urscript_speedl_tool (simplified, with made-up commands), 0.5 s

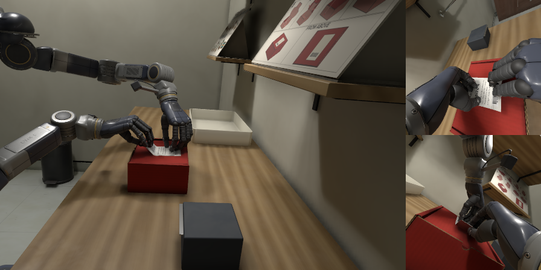R -141 279 766, 76 64 10, 64 -77 8, 0, tips 14 39 124, 21 51 125, 4 51 124, -12 50 121, -28 49 109. L -77 289 781, -5 100 -5, -65 1 76, 21, tips 15 -28 125, 21 -64 125, 4 -63 124, -12 -66 121, -27 -68 109. Base. Camera 1193, 3 30 95, 100 -9 0

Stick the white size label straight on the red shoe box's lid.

right: speedl(in_tool([0.001, -0.002, 0.004, 0.00, 0.00, 0.00]), a=5)
right: rq_move(255)
right: set_thumb([0.000, -0.002, 0.000])
right: set_index([0.000, 0.000, 0.000])
right: set_middle([0.000, 0.000, 0.000])
right: set_ring([0.000, 0.000, 0.000])
right: set_little([0.000, 0.000, 0.000])
left: speedl(in_tool([0.000, 0.000, 0.000, 0.00, 0.00, 0.00]), a=5)
left: rq_move(199)
left: set_thumb([-0.001, -0.002, -0.002])
left: set_index([0.000, 0.000, 0.000])
left: set_middle([-0.002, -0.003, 0.003])
left: set_ring([0.000, 0.000, 0.000])
left: set_little([0.000, 0.000, 0.000])
set_base([0.000, 0.000, 0.000])
